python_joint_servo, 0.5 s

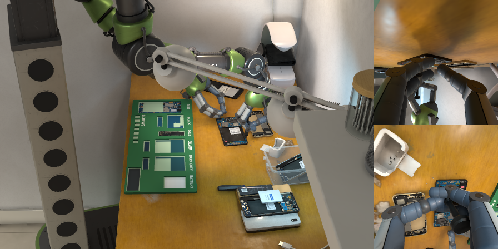R joints -14 -1 76 -9 -46 -162, 453 -134 50, -18 1 -98, -98 -1 18, 0, tips 0 4 125, 12 -1 128, -12 4 128. L joints -32 -12 59 -131 -27 26, 406 12 27, 48 -67 -57, 84 54 7, 4, tips 0 11 146, 12 -10 147, -12 -10 147. Torso joints 792. Base. Camera -116 -1398 1054, 23 78 -58, 96 -28 0
right.servo_j([-0.240, -0.017, 1.324, -0.150, -0.800, -2.826])
right.gripper.move(0.000)
right.move_thumb(0.000, 0.004, 0.125)
right.move_index(0.012, -0.001, 0.128)
right.move_middle(-0.012, 0.004, 0.128)
left.servo_j([-0.553, -0.205, 1.031, -2.287, -0.464, 0.450])
left.gripper.move(0.004)
left.move_thumb(0.000, 0.011, 0.146)
left.move_index(0.012, -0.010, 0.147)
left.move_middle(-0.012, -0.010, 0.147)
torso.move(0.792)
base.move(0.000, 0.000, 0.000)

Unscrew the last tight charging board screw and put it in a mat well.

right.servo_j([-0.239, -0.019, 1.330, -0.149, -0.805, -2.827])
right.move_thumb(0.000, 0.018, 0.112)
right.move_index(0.012, -0.015, 0.119)
right.move_middle(-0.012, -0.007, 0.121)
left.servo_j([-0.555, -0.202, 1.023, -2.289, -0.468, 0.452])
left.gripper.move(0.005)
left.move_thumb(0.000, 0.012, 0.146)
left.move_index(0.012, -0.013, 0.148)
left.move_middle(-0.012, -0.010, 0.146)
